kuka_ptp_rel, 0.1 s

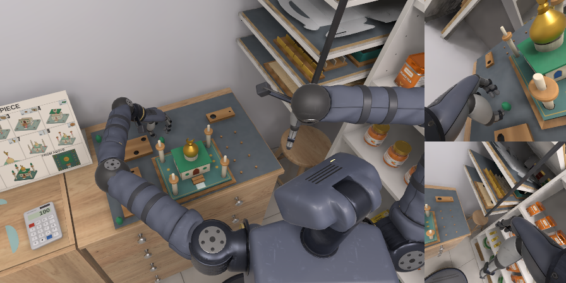R joints 156 11 -94 100 -59 105 -68, 330 0 444, 0 0 -100, 87 -50 0, 96, tips 15 -12 123, 21 106 124, 4 106 125, -13 107 122, -28 104 102. L joints 91 56 -104 55 136 -63 -73, 624 409 78, 2 -4 -100, -52 85 -5, 34, tips 15 -23 124, 24 -71 125, 7 -72 125, -10 -40 66, -22 -39 60. Torso joints 644. Base. Camera -198 250 1077, 61 -4 -79, -3 -100 2

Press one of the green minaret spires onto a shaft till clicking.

L: PTP_REL {A1 -0.12, A2 -0.09, A3 0.06, A4 -0.19, A5 0.03, A6 -0.03, A7 -0.11}
L: GRIP(33.6)
